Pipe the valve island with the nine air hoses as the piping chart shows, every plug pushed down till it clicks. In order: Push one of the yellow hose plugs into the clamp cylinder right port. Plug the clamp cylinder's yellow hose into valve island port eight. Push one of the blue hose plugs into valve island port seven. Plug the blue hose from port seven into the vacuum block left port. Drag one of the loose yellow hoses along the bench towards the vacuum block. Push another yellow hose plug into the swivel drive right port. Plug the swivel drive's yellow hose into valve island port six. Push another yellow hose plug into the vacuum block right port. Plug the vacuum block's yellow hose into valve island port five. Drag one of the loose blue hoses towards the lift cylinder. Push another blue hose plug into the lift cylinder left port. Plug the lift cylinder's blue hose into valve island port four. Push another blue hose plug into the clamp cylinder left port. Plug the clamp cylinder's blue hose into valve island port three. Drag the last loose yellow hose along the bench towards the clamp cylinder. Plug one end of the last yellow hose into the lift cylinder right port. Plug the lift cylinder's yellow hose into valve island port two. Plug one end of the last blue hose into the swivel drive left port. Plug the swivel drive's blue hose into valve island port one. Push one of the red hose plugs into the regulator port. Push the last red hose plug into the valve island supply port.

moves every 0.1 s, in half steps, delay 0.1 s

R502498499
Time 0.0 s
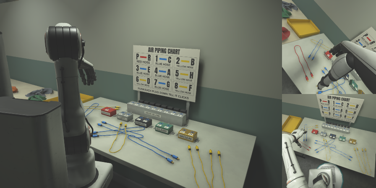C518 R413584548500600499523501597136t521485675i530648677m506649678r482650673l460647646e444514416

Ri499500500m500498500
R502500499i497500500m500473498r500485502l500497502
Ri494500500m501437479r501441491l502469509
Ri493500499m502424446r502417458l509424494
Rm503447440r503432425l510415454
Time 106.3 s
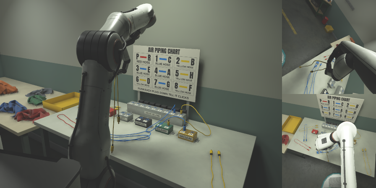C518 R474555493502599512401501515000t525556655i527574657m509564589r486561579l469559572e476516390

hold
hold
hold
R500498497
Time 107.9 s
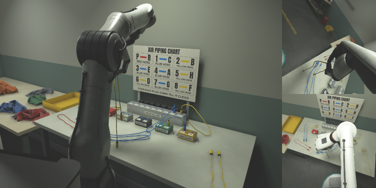C518 R473555493502599511401501515000t525556655i527574657m509564589r485561579l469559572e476516390

hold
hold
hold
hold
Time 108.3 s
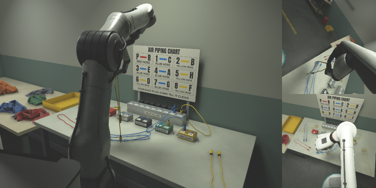C518 R473555493502599511401501515000t525556655i527574657m509564589r486561579l469559572e476516390

hold
hold
hold
hold
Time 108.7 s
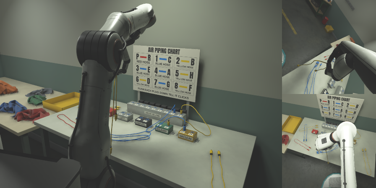C518 R473555493502599511401501515000t525556655i527574657m509564589r485561579l469559572e476516390

hold
hold
hold
hold
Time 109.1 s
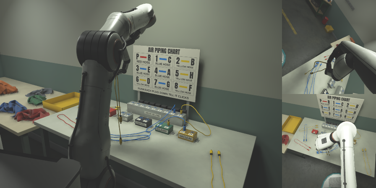C518 R473555493502599511401501515000t525556655i527574657m509564589r486561579l469559572e476516390

hold
hold
hold
hold
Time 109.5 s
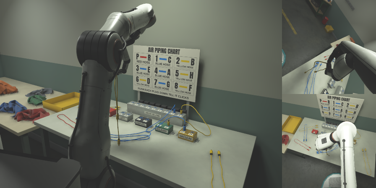C518 R473555493502599511401501515000t525556655i527574657m509564589r485561579l469559572e476516390

hold
hold
hold
hold
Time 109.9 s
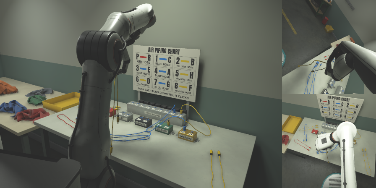C518 R473555493502599511401501515000t525556655i527574657m509564589r485561579l469559572e476516390

hold
hold
hold
hold
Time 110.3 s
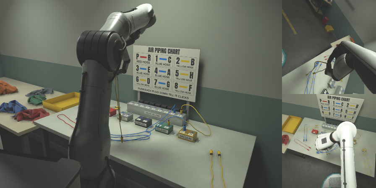C518 R473555493502599511401501515000t525556655i527574657m509564589r485561579l469559572e476516390

hold
hold
hold
hold
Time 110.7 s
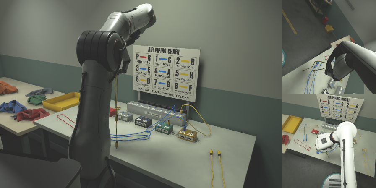C518 R473555493502599511401501515000t525556655i527574657m509564589r485561579l469559572e476516390

hold
hold
hold
hold
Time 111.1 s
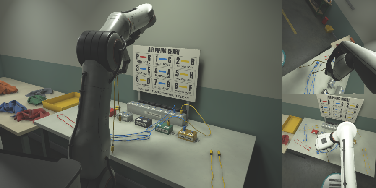C518 R473555493502599511401501515000t525556655i527574657m509564589r485561579l469559572e476516390

hold
hold
hold
hold
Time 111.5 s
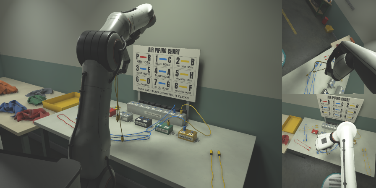C518 R473555493502599511401501515000t525556655i527574657m509564589r485561579l469559572e476516390

hold
hold
hold
hold
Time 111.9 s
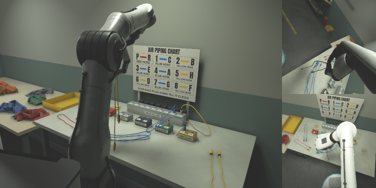C518 R473555493502599511401501515000t525556655i527574657m509564589r486561579l469559572e476516390

R507498499
R514500501
R528502506
R540504509500498500500
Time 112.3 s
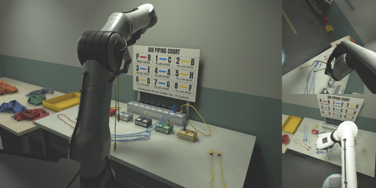C518 R476555494502599511401501515000t525556655i527574657m509564589r485561579l469559572e477517392

R553506511
R563512514498496501500
R570518513498496501500
R574524512497494500500
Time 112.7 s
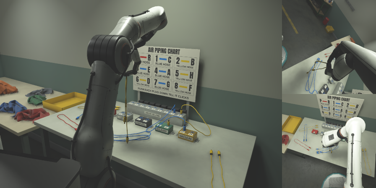C518 R487557497501599511401500512000t525556655i527574657m509564589r485561579l469559572e481519397

R572530509496494498500t501507497i502493496
R570536507496492498500t501508496i502492495
R568540502494492499500t501509496i502491495
R564542497494492499500t500510495i501490494
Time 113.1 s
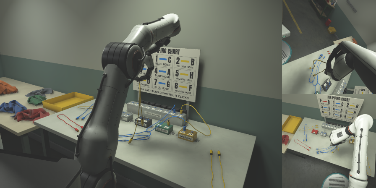C518 R503565499500600509400500507000t525556655i527573657m509564589r485561579l469559572e489525406

R563548493496490498500t501511494i502489493
R560552488496490498500i502489493
R557560482494490499500t501510495i502490494
R555562479494488499500t500511494i500489493
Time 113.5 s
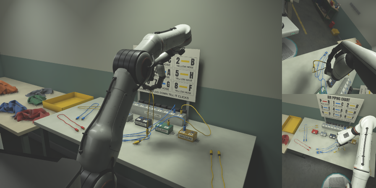C518 R518577496499600505400499499000t526557655i528573657m509564589r486561579l469559572e498531412

R554566472493488498500t500509495i501490494
R553572467493488498500t500511495
R553576460493486498500t501510495
R550580454493486498500
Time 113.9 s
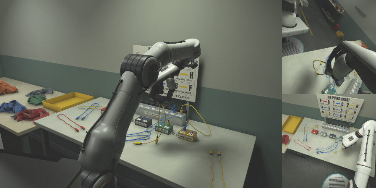C518 R528591491499600501400499491000t525557655i528573657m509564589r486561579l469559572e502534414

R550584447493486498500t500511494i501489493
R549586440493486498500
R547592431493484498500t501511494
R545594425493484495500
